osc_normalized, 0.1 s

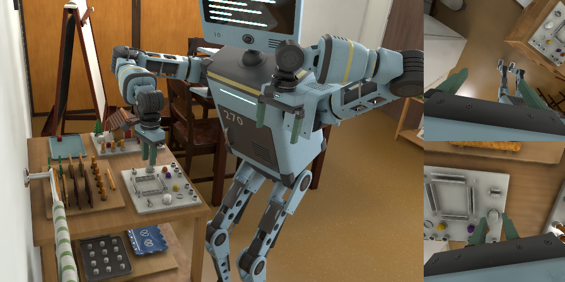R 446 -110 57, 1 0 -100, -3 -100 0, 33. L 316 295 289, 0 0 -100, 0 -100 0, 110. Base. Camera 1170 905 740, -64 -64 -43, -73 68 8

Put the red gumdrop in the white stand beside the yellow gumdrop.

[0.035, -0.093, 0.039, 0.001, -0.003, -0.001, 0.42, 0.000, 0.000, 0.000, 0.000, 0.000, 0.000, -1.00, 0.000, 0.000, 0.000]
